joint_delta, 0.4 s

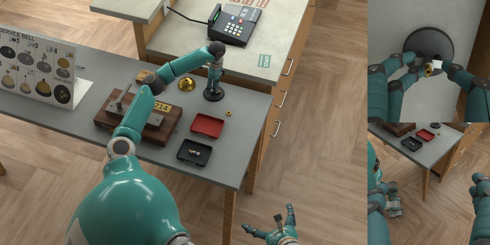R joints 6 92 81 105 -35 93 -124, 344 -323 271, 28 78 -56, 96 -26 11, 126, tips 0 -75 146, 12 74 147, -12 74 147. L joints 119 68 -65 55 -92 106 49, 643 386 45, -2 4 -100, 82 57 1, 27, tips 0 28 145, 12 -28 147, -12 -4 145. Torso joints 302. Base. Camera -147 -720 1520, 30 54 -79, 84 -54 -5

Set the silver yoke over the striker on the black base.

L502500500498500502494503t500502500i500498500m500498500 B500500500
